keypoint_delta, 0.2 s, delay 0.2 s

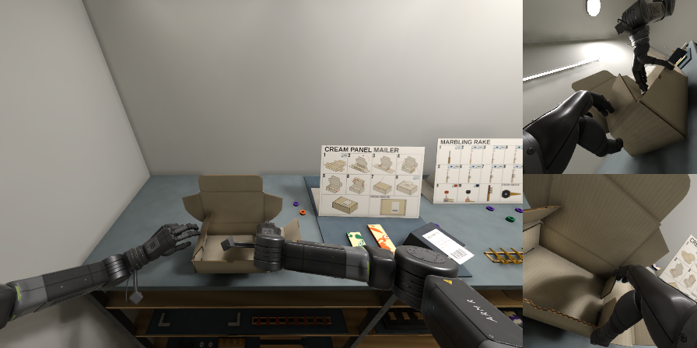R 0 580 409, -6 98 16, 8 -16 98, 96, tips 15 -15 120, 21 110 122, 4 111 123, -12 111 119, -28 108 100. L -235 564 430, 58 50 64, -56 82 -13, 52, tips 15 -13 125, 23 -79 125, 6 -81 125, -10 -40 66, -22 -39 60. Base. Head 0 35. Camera 651, 0 57 82, 100 0 0

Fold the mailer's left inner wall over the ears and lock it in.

R501509501500497489501507490t500499500i500500500m500483502r500500500l500501499 L539484510467530480491540492t500500500i501497500m500500500l500500500 B500500500
